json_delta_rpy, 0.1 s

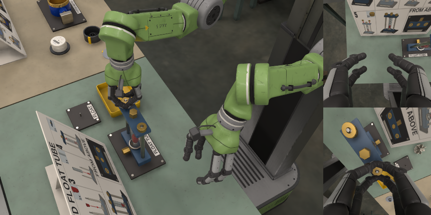R 595 -48 197, -1 -1 -100, 87 -49 0, 0, tips 18 -5 146, 18 3 146, -18 5 147, -18 -2 145. L 537 241 232, 39 4 -92, -8 -99 -8, 50, tips 19 33 146, 18 -33 147, -18 -33 147, -18 33 147. Base. Camera 819 531 962, -31 -53 -79, -88 48 2

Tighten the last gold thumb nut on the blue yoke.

{"right": {"rotation": {"roll": 0.0, "pitch": 0.0, "yaw": 7.3}, "thumb": {"thumb_x": 0.1, "thumb_y": -8.8, "thumb_z": 3.0}, "index": {"index_x": 0.0, "index_y": 10.9, "index_z": 4.0}, "middle": {"middle_x": 0.0, "middle_y": 11.9, "middle_z": 5.0}, "ring": {"ring_x": 0.0, "ring_y": -11.0, "ring_z": 5.0}}}
